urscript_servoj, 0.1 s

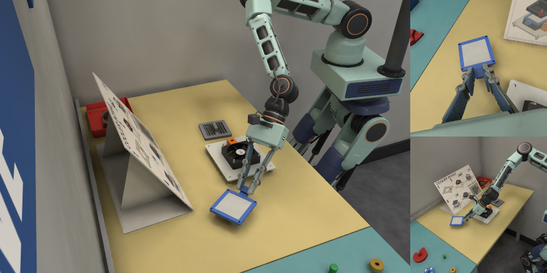R joints 2 69 61 108 -131 40 -92, 503 458 57, 47 49 -73, 72 -69 0, 21. Torso joints 379. Base. Camera 725 1173 741, -12 -81 -57, -99 16 -2
servoj([0.0300, 1.2071, 1.0611, 1.8848, -2.2803, 0.7053, -1.6052])
rq_move(217)
set_torso([0.379])
set_base([0.000, 0.000, 0.0000])

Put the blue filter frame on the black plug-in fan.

servoj([0.0727, 1.1186, 1.1209, 1.9647, -2.1947, 0.7622, -1.5813])
rq_move(255)
